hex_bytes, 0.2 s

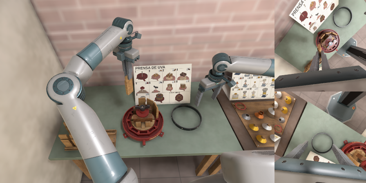R 359 676 575, 0 100 0, -93 0 -38, 108. L -72 519 625, 0 100 -1, 79 -1 -62, 9. Base. Camera 925, -3 71 70, 100 5 0

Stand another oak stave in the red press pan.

80080080080080080028F8727FDAA37FD7FB966FFC800800800
